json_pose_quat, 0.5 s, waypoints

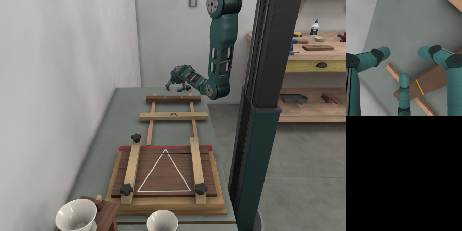R 260 -399 74, 24 -48 -84, -1 87 -50, 50, tips 0 -34 152, 29 17 153, -29 17 152. Base. Camera 286 1035 739, -1 -86 -52, -100 2 -1
{"arm": {"position": [0.260, -0.399, 0.074], "rotation": [0.114, -0.036, 0.959, -0.257], "gripper": 0.050, "thumb": [0.000, -0.034, 0.152], "index": [0.029, 0.017, 0.153], "middle": [-0.029, 0.017, 0.152]}, "base": [0.000, 0.000, 0.000]}

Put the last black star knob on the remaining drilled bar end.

{"arm": {"position": [0.177, -0.498, 0.054], "rotation": [0.015, 0.006, 0.999, -0.043], "middle": [-0.029, 0.016, 0.152]}}
